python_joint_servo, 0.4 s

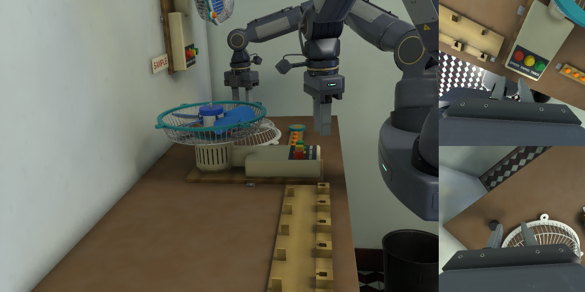R joints 40 54 41 63 -54 74 -60, 570 -420 58, 0 0 -100, -89 46 0, 40. L joints -7 28 35 123 -39 54 -91, 312 48 121, 0 0 -100, 34 -94 0, 28. Torso joints 469. Base. Camera 311 1009 407, 23 -92 -31, -97 -21 -8
right.servo_j([0.703, 0.938, 0.721, 1.099, -0.947, 1.299, -1.044])
right.gripper.move(0.040)
left.servo_j([-0.122, 0.489, 0.603, 2.151, -0.686, 0.948, -1.582])
left.gripper.move(0.028)
torso.move(0.469)
base.move(0.000, 0.000, 0.000)

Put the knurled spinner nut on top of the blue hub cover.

right.servo_j([0.588, 1.107, 0.690, 0.747, -0.964, 1.391, -1.226])
left.servo_j([-0.122, 0.488, 0.604, 2.152, -0.685, 0.949, -1.581])
